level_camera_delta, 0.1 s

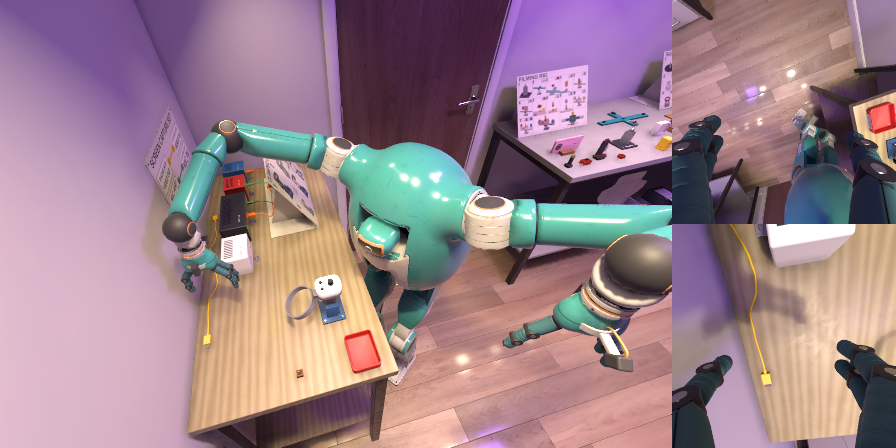R -406 712 511, 0 100 0, 99 0 15, 111, tips 0 -65 145, 12 63 146, -12 63 147. L 350 542 228, 0 100 0, -99 0 17, 126, tips 0 75 145, 12 -74 147, -12 -74 147. Base. Camera 837, -5 69 72, 100 7 0

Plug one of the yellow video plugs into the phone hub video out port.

R500500501500500500501t500500500i500501501m500500500 L499500501500500500500 B511521531
